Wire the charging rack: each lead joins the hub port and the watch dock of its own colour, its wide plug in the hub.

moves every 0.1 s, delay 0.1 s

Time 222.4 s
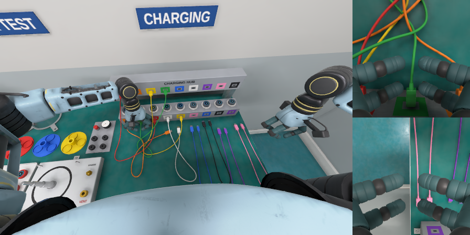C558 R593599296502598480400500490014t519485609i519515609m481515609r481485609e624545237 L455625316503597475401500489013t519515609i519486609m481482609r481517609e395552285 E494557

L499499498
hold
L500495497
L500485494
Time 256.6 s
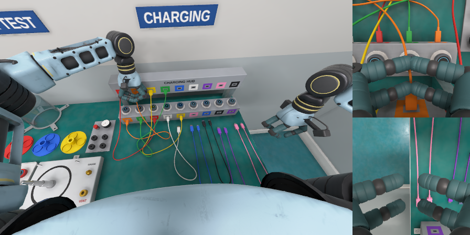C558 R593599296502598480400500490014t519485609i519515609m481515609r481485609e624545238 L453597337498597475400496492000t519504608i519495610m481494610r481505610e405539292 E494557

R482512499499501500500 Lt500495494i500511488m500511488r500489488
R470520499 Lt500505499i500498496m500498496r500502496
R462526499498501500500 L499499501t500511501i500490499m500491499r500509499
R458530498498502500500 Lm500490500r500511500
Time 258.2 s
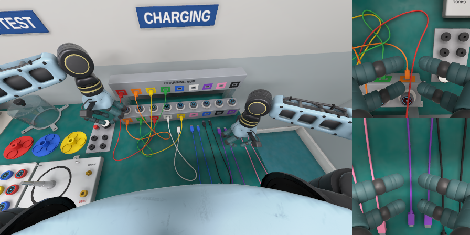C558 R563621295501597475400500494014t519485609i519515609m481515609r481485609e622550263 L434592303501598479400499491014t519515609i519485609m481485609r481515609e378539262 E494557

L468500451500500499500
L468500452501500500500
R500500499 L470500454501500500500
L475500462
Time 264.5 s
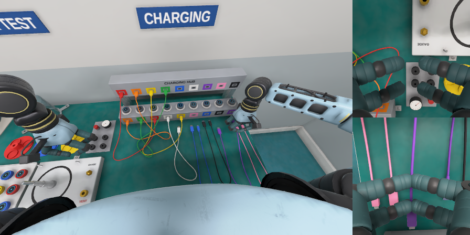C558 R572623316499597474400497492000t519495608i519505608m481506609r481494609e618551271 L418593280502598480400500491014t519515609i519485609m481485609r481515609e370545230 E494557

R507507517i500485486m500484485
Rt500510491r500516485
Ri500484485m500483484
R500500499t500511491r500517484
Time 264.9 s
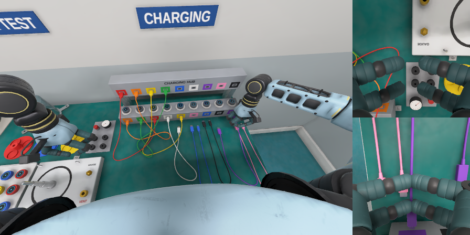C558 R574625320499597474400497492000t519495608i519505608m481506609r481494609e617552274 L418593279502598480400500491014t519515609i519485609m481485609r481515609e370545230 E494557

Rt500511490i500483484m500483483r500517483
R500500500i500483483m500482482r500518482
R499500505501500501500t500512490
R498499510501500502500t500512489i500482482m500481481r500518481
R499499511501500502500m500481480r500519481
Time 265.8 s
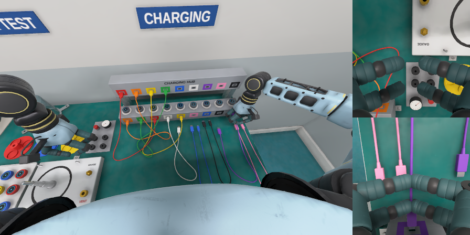C558 R574625324497597475400495492000t519495608i519505608m481505609r481494609e616552276 L418593279502598480400500491014t519515609i519485609m481485609r481515609e370545230 E494557

R499499510e495497509
R499499513
R499499515
R499499512
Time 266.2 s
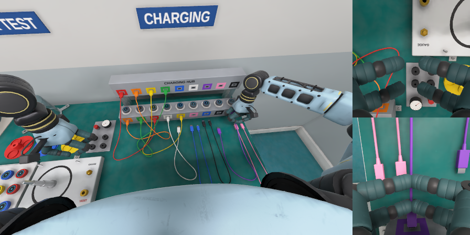C557 R573625328497597475400495492000t519495608i519505608m481505609r481494609e614552280 L418593280502598480400500491014t519515609i519485609m481485609r481515609e370545231 E494557

R499499510
R500500505m500481479
R501500501
R501500498
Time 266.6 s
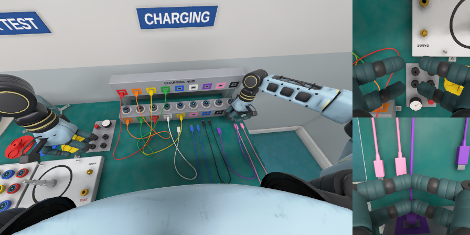C557 R573625328497597476400495492000t519495608i519505608m481506609r481494609e614552280 L418593280502598480400500491014t519515609i519485609m481485609r481515609e370545231 E494557

R501500497
hold
hold
R500500500
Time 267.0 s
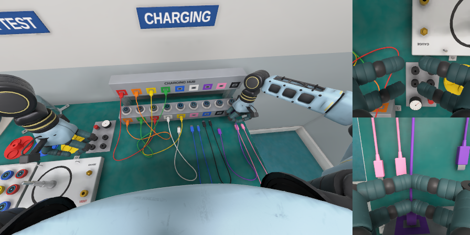C558 R574625327497597476400495492000t519495608i519505608m481505609r481494609e615551278 L418593280502598480400500491014t519515609i519485609m481485609r481515609e370545230 E494557

R500500501
hold
R500500501
hold
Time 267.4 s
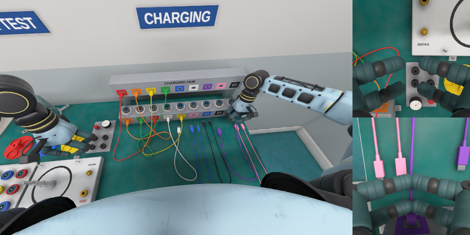C558 R573625327497597476400495492000t519495608i519505608m481506609r481494609e615552278 L418593280502598480400500491014t519515609i519485609m481485609r481515609e370545230 E494557

hold
Rt500511490i500484484m500483482r500518482
Rt500503496i500493493m500492491r500508491
Rt500493500i500506499m500505498r500496498
Rt500490501i500510501m500509500r500491500
Rm500511501r500490501
Rm500510502r500490502
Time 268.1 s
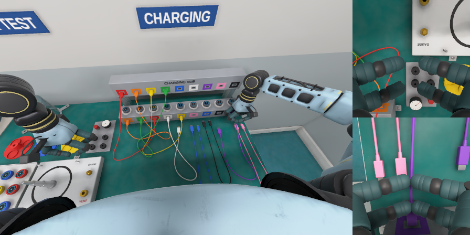C558 R573625327497597476400495492006t519488608i519510608m481510608r481490608e615552278 L418593280502598480400500491014t519515609i519485609m481485609r481515609e370545230 E494557

Ri500503501m500505501r500495501
R500499499m500501500r500499500
Rm500498500r500501500
R500499499
R500499498r500501500
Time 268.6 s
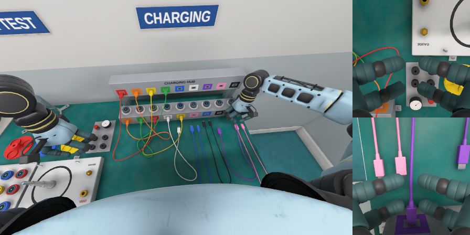C558 R573625327497597476400495492013t519485609i519515609m481516609r481484609e615552278 L418593279502598480400500491014t519515609i519485609m481485609r481515609e370545230 E494557

R500498497
R500493494
R499485489
R491481482500499500500
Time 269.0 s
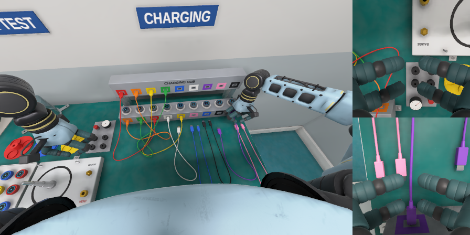C558 R573623325497597476400495492013t519485609i519515609m481515609r481485609e616551277 L418593279502598480400500491014t519515609i519485609m481485609r481515609e370545230 E494557

R479481477500498499500
R465487474500498498500
R454494475500497497500
R449501477500497498500
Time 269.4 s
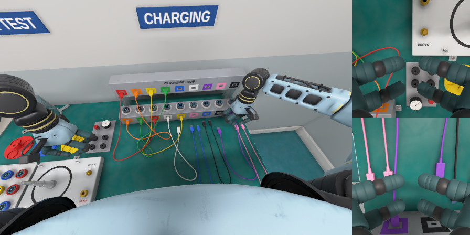C558 R563618318500597476401497490013t519485609i519515609m481515609r481485609e616550277 L418593280502598480400500491014t519515609i519485609m481485609r481515609e370545230 E494557

R449506479499497498500e481504528
R458511482499498498500
R471515487500498499500
R484515492
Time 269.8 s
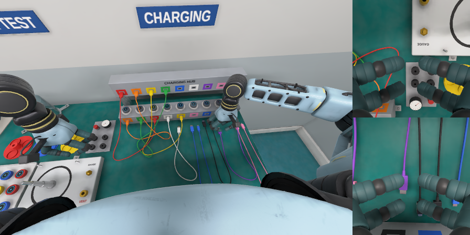C558 R548621311504597476401500487013t519485609i519515609m481515609r481485609e610552285 L418593279502598480400500491014t519515609i519485609m481485609r481515609e370545230 E494557

R494510496
L501499499
hold
hold
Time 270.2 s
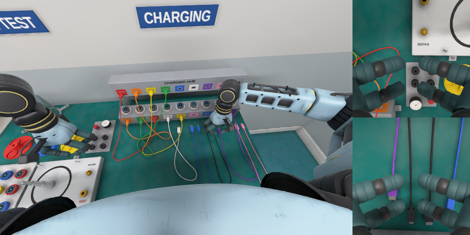C558 R546624311503597476401500486013t519485609i519515609m481515609r481485609e609553286 L418592279502598480400500491014t519515609i519485609m481485609r481515609e370545230 E494557

R499506506499500502500t500505500i500496500m500495500r500505500
R499513512499501504500t500503498i500495497m500495497r500506497
R498518515499501505500t500504500i500496500m500496500r500504500
R498520515500501505500t500504497i500492495m500493495r500507495
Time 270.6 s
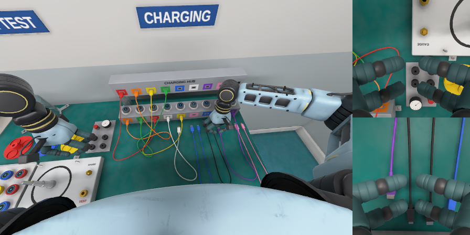C558 R546627314500597475401496487006t519489608i519511608m481511608r481489608e608554287 L418592279502598480400500491014t519515609i519485609m481485609r481515609e370545230 E494557

R498519511t500501501i500499501m500500501r500501501
R499517506500500502500t500504498i500494496m500493496r500507496
R500512503t500499502i500503503m500502503r500498503
R500507503
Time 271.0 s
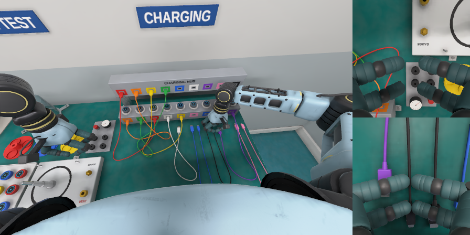C558 R545633317497597474401493487000t519492607i519507606m481507606r481493607e606557289 L418592279502598480400500491014t519515609i519485609m481485609r481515609e370545230 E494557

hold
R500501501r500498501
hold
Rt500505500i500495500m500495500r500504501
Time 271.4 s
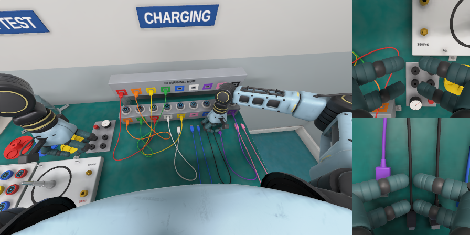C558 R545634318497597474401493487004t519490609i519510609m481510609r481491608e606557289 L418592279502598480400500491014t519515609i519485609m481485609r481515609e370545230 E494557

hold
Rt500505500i500495500m500495500r500504501
Rt500501499i500497498m500497498r500503499
Rt500503498i500495497m500495497r500505497
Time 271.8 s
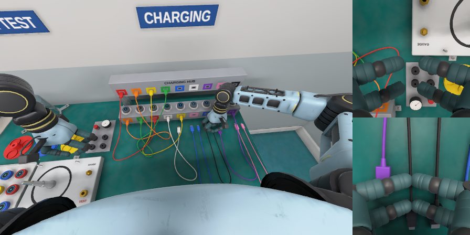C558 R545634318497597475401493487000t519494609i519507610m481507610r481493609e606557289 L418592280502598480400500491014t519515609i519485609m481485609r481515609e370545230 E494557

Ri500495496m500494496
Rm500495497
R500500499
hold
R500499499i500496497
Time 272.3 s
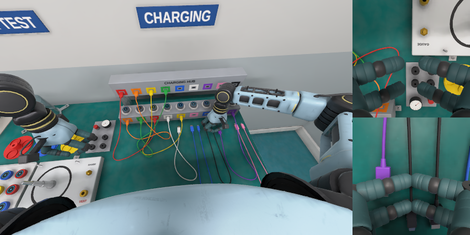C558 R545634318497597475401493487000t519494609i519506609m481506609r481494609e606557289 L418592280502598480400500491014t519515609i519485609m481485609r481515609e370545230 E494557

hold
R501498499
R501495499
R501490498500500499500
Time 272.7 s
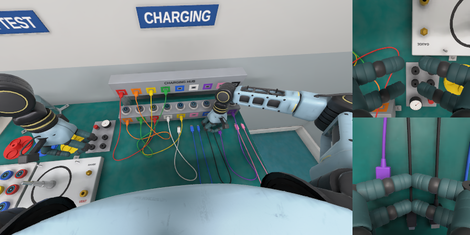C558 R545633318497597474401493487000t519494609i519506609m481506609r481494609e606557289 L418592279502598480400500491014t519515609i519485609m481485609r481515609e370545230 E494557

R501482495501500497500
R501475493501499496500
R501473492501499496500
R502476493500499496500
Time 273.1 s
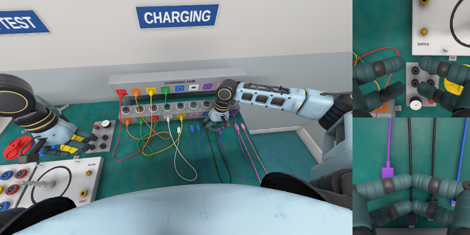C558 R545626316501597476401497486000t519494609i519506609m481506609r481494609e607554288 L418592279502598480400500491014t519515609i519485609m481485609r481515609e370545230 E494557

R502483495500499497500
R501491497
R500496498
hold
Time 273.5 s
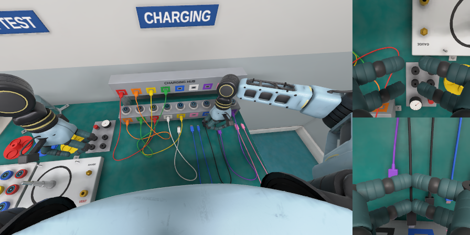C558 R546622315503597476401500485000t519494609i519506609m481506609r481494609e607553288 L418592279502598480400500491014t519515609i519485609m481485609r481515609e370545230 E494557

hold
hold
R509500499501501500500
R517501500501503501500
R527502501502504502500
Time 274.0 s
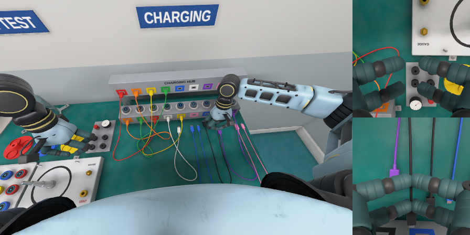C558 R548622315503597476401499487000t519494609i519506609m481506609r481494609e609553286 L418592279502598480400500491014t519515609i519485609m481485609r481515609e370545230 E494557

R531504503502505503500
R526507507502504503500
R516509509
R507507508501501500500
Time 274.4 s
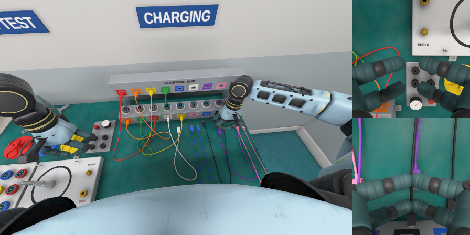C558 R557624317498598478400496491000t519494609i519506609m481506609r481494609e613553280 L418592280502598480400500491014t519515609i519485609m481485609r481515609e370545230 E494557

hold
hold
hold
hold
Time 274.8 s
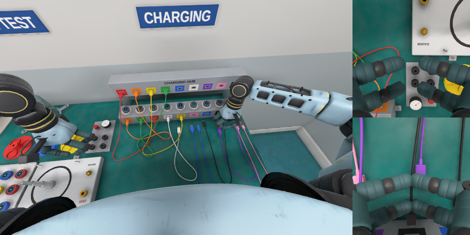C558 R557625318499598478400497492000t519494609i519506609m481506609r481494609e613553280 L418592279502598480400500491014t519515609i519485609m481485609r481515609e370545230 E494557

hold
R500499505501500501500e498497503
R499499510502499502500
R499499511
R499500509
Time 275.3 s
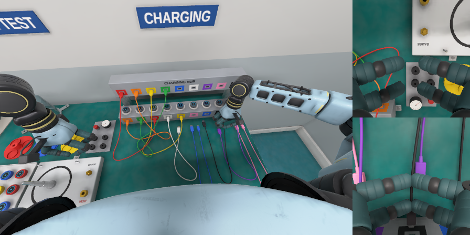C558 R557625321498598480400496491000t519494609i519506609m481506609r481494609e613552281 L418593279502598480400500491014t519515609i519485609m481485609r481515609e370545230 E494557

R499499507
R499499507
R499499508
R499500510
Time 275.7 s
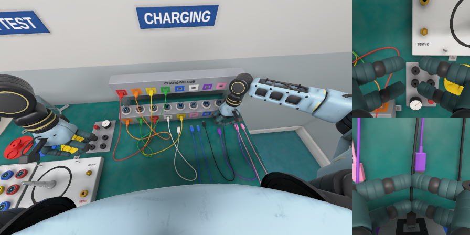C558 R557625324497598480401495491000t519494609i519506609m481506609r481494609e611553283 L418593279502598480400500491014t519515609i519485609m481485609r481515609e370545230 E494557

R499500512t500503498i500495497m500495497r500505497
R499500513i500495496m500494496r500506496
Rt500504497i500494495m500494495r500506495
Ri500493495m500493495r500507495
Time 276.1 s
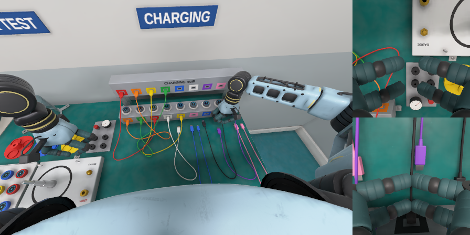C557 R556625327497598480401495491000t519494609i519506609m481506610r481494610e610553286 L418593280502598480400500491014t519515609i519485609m481485609r481515609e370545232 E494557

R500500504t500503498i500495497m500495496r500505496
R501500500t500500499i500498499m500498498r500502498
R501500498i500499499
R501500496
